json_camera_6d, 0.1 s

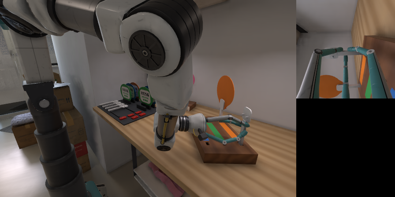R 349 108 502, 100 6 -6, 0 66 75, 20, tips 0 -17 199, 13 6 199, -16 9 200. Base. Camera 1209, -4 -95 -31
{"arm": {"position": [0.349, 0.108, 0.502], "rotation": [-0.085, 0.749, -0.657, 0.004, 0.659, 0.752], "gripper": 0.020, "thumb": [0.000, -0.017, 0.199], "index": [0.013, 0.006, 0.199], "middle": [-0.016, 0.009, 0.200]}, "base": [0.000, 0.000, 0.000]}

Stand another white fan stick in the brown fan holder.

{"arm": {"position": [0.349, 0.108, 0.502], "rotation": [-0.085, 0.750, -0.656, 0.004, 0.659, 0.752], "gripper": 0.018, "thumb": [0.000, -0.017, 0.200], "index": [0.012, 0.008, 0.199], "middle": [-0.014, 0.007, 0.199]}, "base": [0.000, 0.000, 0.000]}
